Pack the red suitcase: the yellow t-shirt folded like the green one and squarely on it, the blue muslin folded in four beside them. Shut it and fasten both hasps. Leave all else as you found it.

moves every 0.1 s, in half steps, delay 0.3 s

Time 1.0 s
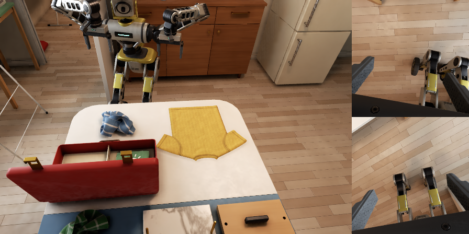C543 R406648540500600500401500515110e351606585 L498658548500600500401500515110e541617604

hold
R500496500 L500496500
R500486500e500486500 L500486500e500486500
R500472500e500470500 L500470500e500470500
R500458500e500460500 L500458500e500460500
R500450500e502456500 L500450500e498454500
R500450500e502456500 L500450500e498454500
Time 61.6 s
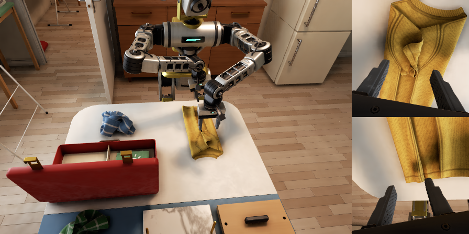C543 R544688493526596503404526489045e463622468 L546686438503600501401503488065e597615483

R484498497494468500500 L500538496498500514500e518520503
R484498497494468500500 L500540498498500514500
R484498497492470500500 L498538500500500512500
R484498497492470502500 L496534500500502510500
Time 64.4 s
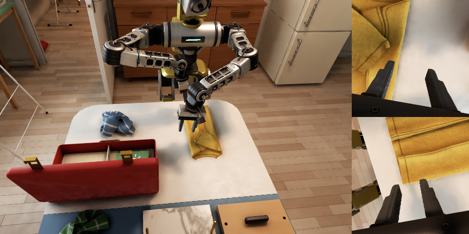C543 R521686490519598502512500401030e442616474 L521688436486599498402486488050e584621481

R502502500 L548492514498518502497e556480508
R502504500 L563490518496522502500e570486510
R502506500 L565490522496524500496e573488517
R502506500 L567488524496526500500
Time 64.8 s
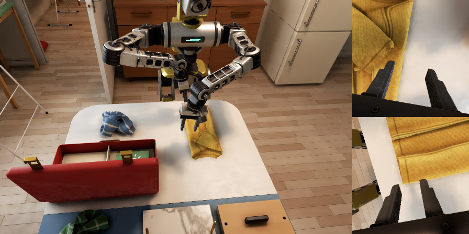C543 R521686490519598502512500401030e442616474 L528687438485599498401485497047e590619481

R502506500500502500500 L569488526496528502500
R502508500 L567490528496528502500
R500508500 L563490530496530500496
R500508500 L555492532496532500500
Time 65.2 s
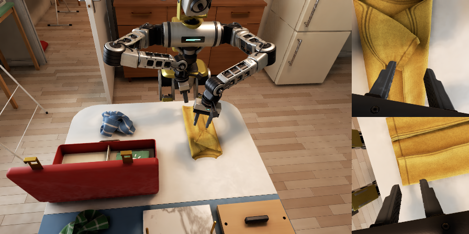C543 R521688490519598502512500401030e443617473 L541685443484599497402485515045e607617486

R502510500 L547494534496534502500e551496530
R502512500 L533496535496536502500e539494525
R500512500 L519500537494536500496
R500512500 L511502538494536500500
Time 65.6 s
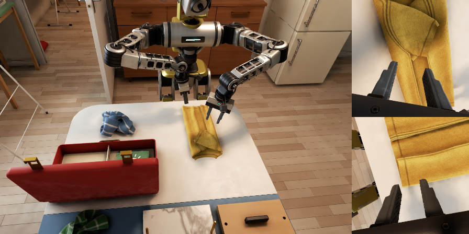C543 R522690490519598502511500401030e443618473 L553683450483598498409485539041e620616493

R502512500 L507502540494536500500
R502512500 L504502544494536500500
R500512500 L502504548494536500497
R500510500 L500506550494536500500
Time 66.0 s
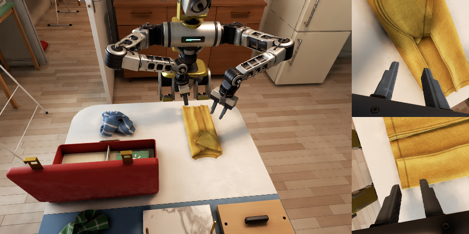C543 R522692490519598502511500401030e444620472 L556683458482598498423487563037e626616497

R500510500 L500506550494534500500
R500512500e502500498 L498506552494534500500e514494514
R500512500 L498508552494534500497
R502510500 L496508550494532500500
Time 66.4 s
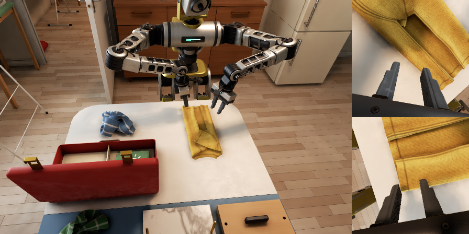C543 R522695490519598502511500401030e444621472 L557684469481598498443491582034e631617501

R502510500 L496510546496530500500
R500508500 L493514544496528500500
R500508500 L489520542496526500500
R500508500 L481536541496522500500
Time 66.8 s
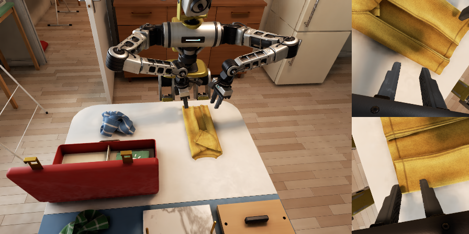C543 R522697490519598502511500401030e445622472 L556686480481598498465495593031e633617503

R500508500 L475550539496520500500
R500508500 L471554535498518500500
R500506500 L471550529498514500500
R500504500 L483530517498508500500
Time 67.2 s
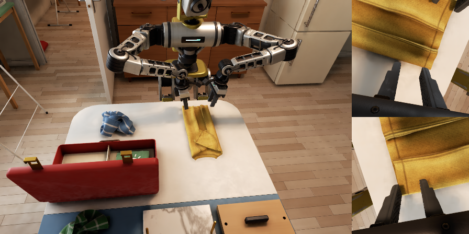C543 R522699490519598502511500401030e445623472 L552693489481598498482499598031e632621501

L494510506
hold
hold
R498506500500500500503 L502506500500500500503
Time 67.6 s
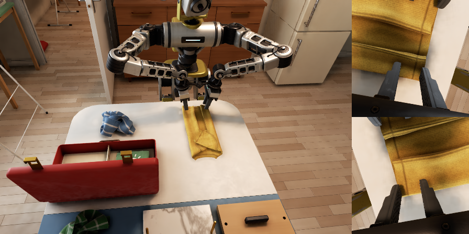C543 R522700490519598502511500401030e445624472 L548700493481598498489500599031e628625497

R498512498500500500506 L504512498500498500505
R498516498 L504514498e498502498
R498516500502498498500 L504514498
R500510500
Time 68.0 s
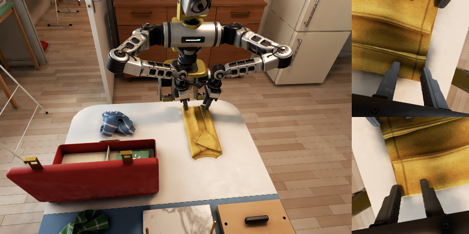C543 R522702489519598502511500401036e445625472 L549702493481598498488500599036e628626497

R500504500500500500500
R500500500 L500500500
hold
hold
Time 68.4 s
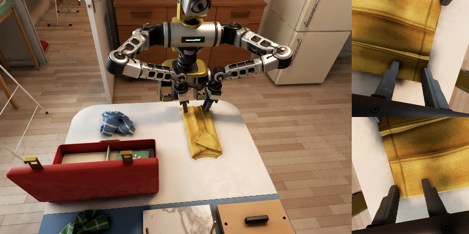C543 R522703489519598503512500401036e445626472 L549703492481598498488500599036e628626497

R500502500 L500502500
L498504500
R502504500 L498506500
L500506500
L500506500
R500502500 L500506500
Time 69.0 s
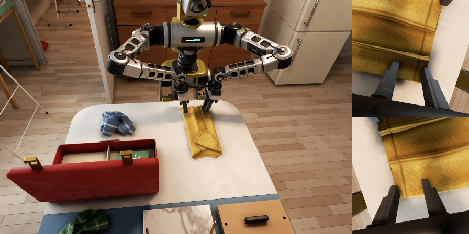C543 R522704489519598503512500401036e445627472 L549704492481598498488500599036e627627497

R500504500 L500506500
hold
hold
R500504500
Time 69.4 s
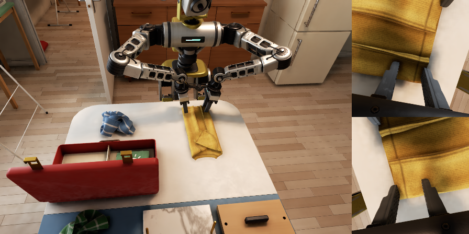C543 R522704489519598503512500401036e445627472 L549705492481598498488500599036e627627497

hold
hold
R500502500500500500494 L500506500500500498494
R500502496 L500506498
R500504494500500500491 L500504494502500500493
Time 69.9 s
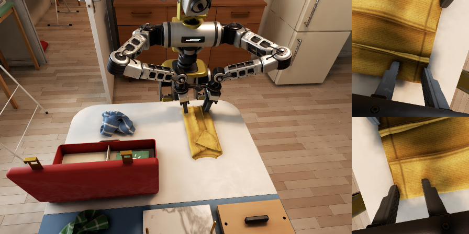C543 R522705489519598503512500401036e446627472 L549705492481598498488500599036e627627497

R502504492 L500504492
R502504492500500500495 L502506492500500500494
R500504490 L502506492
R500504492500500500493 L502504492500500500494
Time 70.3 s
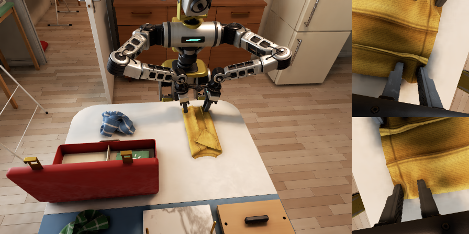C543 R522705488519598502512500401019e446627472 L549705491481598498488499599018e627627497

R500504490 L502506490
R500504492500500500496 L502506490500498500496
R500506492 L502504492
R500506492500500500495 L502504494500500500495
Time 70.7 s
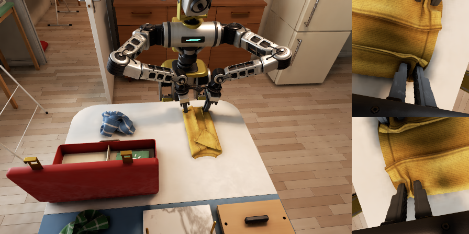C543 R523705487519598503512500401012e445627472 L549705490481598498488500599012e627627497

L500506494
R500504496
hold
hold
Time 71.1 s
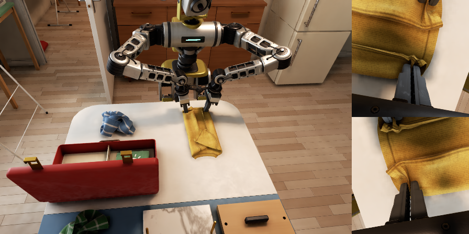C543 R523705486519598503512500401004e445627472 L549705489481598498488499599002e627627497

R500506498
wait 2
R500494496 L502494496
R500480492502500502500 L502480492502502500500
R502464486504500502500 L502466486504502500500
R503454480504500500500 L503454480504502500500
R503450470504498500500 L503450472
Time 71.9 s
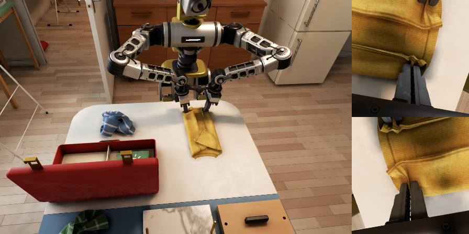C543 R523704486519598503512501401004e445626472 L549704489481598498488499599002e627626497

R503448464504498500500 L503448464504500500500
R505448456504500500500 L505448456504500500500
R506450450504500502500 L506450450504502500500
R508452444504498502500 L506452444504502500500
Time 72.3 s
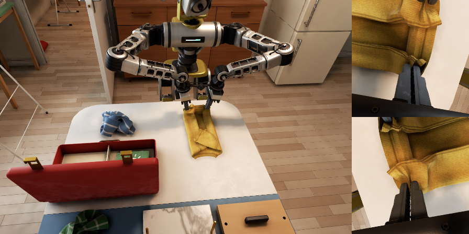C543 R523692479519598506513504401004e443620473 L550692482481598502489496599002e628620498

R508454442506498500500e510480498 L506456442504500500500e488480494
R506460440 L506462442504500500500e486482492
R506468446502500500500 L508470446504502500500e484490489
R505484468 L505482466
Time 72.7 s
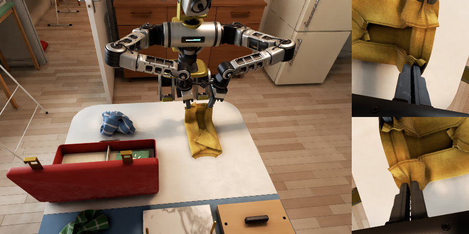C543 R525681467518598510513508401004e445616473 L551681471480598505490493599002e627616497

hold
R500500500500500500500 L500500500
hold
hold
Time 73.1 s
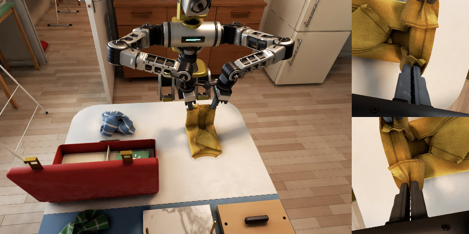C543 R526677460518598511513509401004e447615472 L552677463480598507491491599002e625615496

hold
hold
L500502502
hold
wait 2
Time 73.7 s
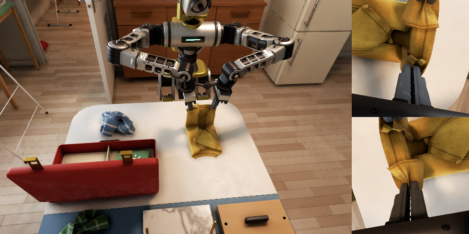C543 R526677460518598511513509401004e447615472 L552677463480598507491491599002e625615496

R503494476502500500500 L503492474502500502500
R506490450504498500500 L504486448504500502500
R508498440506498500500 L506496438506500500500
R508510440 L506512440504500500500
R508522438504500502500 L508524438502500500500
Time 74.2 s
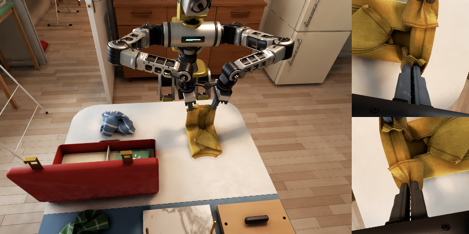C543 R526676457518598512513510401004e449615471 L553676460480598508490490599002e623615494

R508530436 L508530436502500500500e463516477
R508536438504498500500 L506536438504500500500
R506540442 L506538444
R506542448502500500500 L506542448502502500500
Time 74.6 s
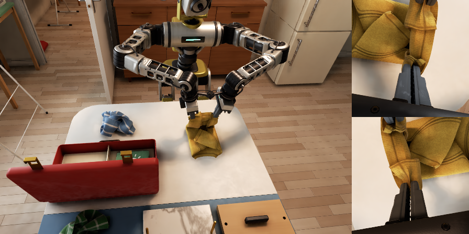C543 R528679443517597516514514402004e457620469 L554679446479597511491487599002e615619489

R506544454504500500500 L506544452504502500500
R505544460 L505544460504500500500
R503542466502500502500 L505542466502500500500
R503536474502500502500 L503536476502500500500
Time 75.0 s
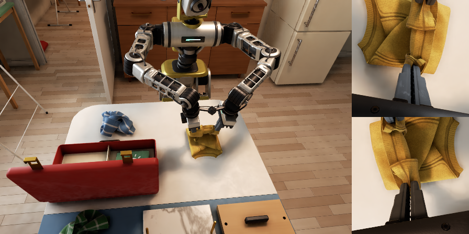C543 R530689430517597520515517403004e468627467 L555689433479597515492483598002e605626485

R503532482504500500500 L501532484504500500500
R500524490 L500522490
R500516496502500500500 L502514496502500500500
hold
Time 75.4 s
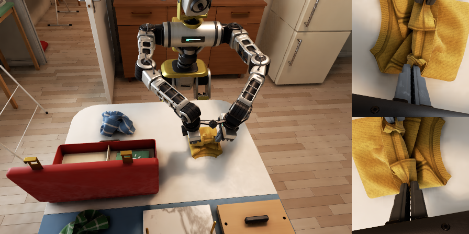C543 R530697424516596522515520403004e478633468 L556697427479596518492480598002e596632482

L500502500
hold
hold
hold
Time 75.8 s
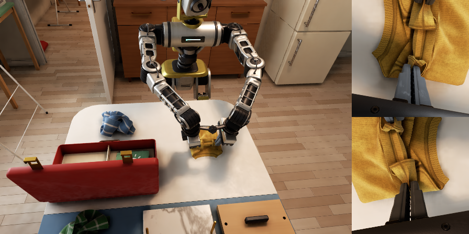C543 R530699423516596523515521403004e480634469 L556699427479596519492479597002e594634482

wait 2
R500500498500500500510 L500500498500502500510
R500500496500498502516 L500500496500502500518
R500500496 L500500494
R500496496500500500506 L502496494500500500524
R500492494 L500492494
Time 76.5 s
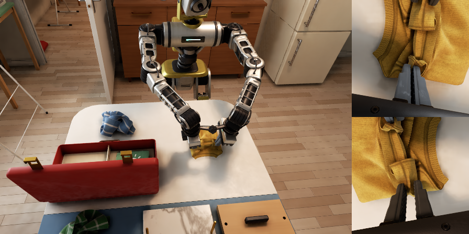C543 R530699423515596523516521403020e481634469 L556699426479596519493479598002e594634482

R502486494 L500486494498500500518
R502480492494500500500 L500480492494500500500
R500474488488502498509e466472495 L502474490488498500507
R500468492482504497500 L502468492482496497500e546466508
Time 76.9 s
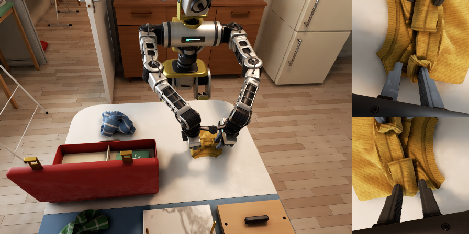C543 R531697422516596523516520403026e483634469 L556697425479596518493480598028e592633482

R500462498480506497510 L502462498478496497510
R498464506476506497500 L500464508476494497500
R498472512476504497500 L498472512476494497500
R500484510486502498500 L498484510
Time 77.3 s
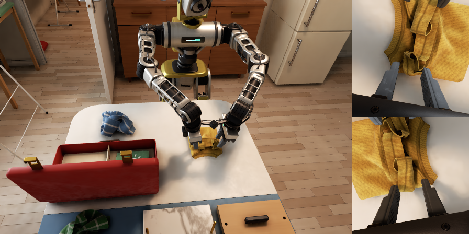C543 R531690420518598508513506401045e473627467 L557689424480598503490495599045e601627483

L500496504496500500500
R500502500500500500500
hold
R500500502
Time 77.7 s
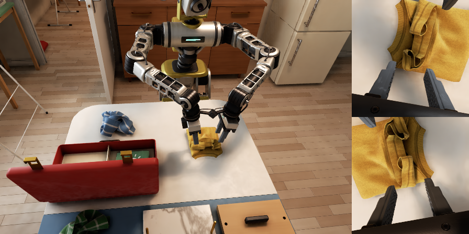C543 R530687422519598499511497401045e465623468 L556687425481598494488504599045e609622486

R502500502500500500505 L498500502500500500505
R506504506496500496500 L494506506496500502500
R508510510492502492508 L490510508492498506509
R508518512490504490500 L488520510488496510500
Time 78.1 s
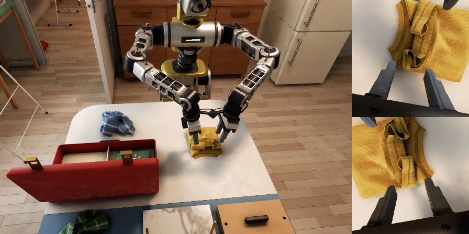C543 R531687422519598499511496401050e465623468 L556687425481598494488504599050e609622486

R510526512488502488500 L488526510488496510500
R508532508492502490500 L492534508492498508500
R502538504496502494500 L498538504494500504500e508512502
R500542500 L500540500
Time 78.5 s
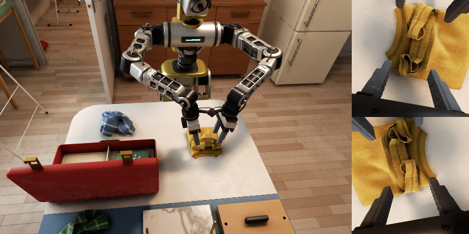C543 R533691425527596491509488401058e459624468 L554691427476596485485512598058e614624488

R500538498500500500503 L500536498500500500503
R502524488 L500524488
R503508476e520504497 L503508474
R503500470e522502497 L503500468
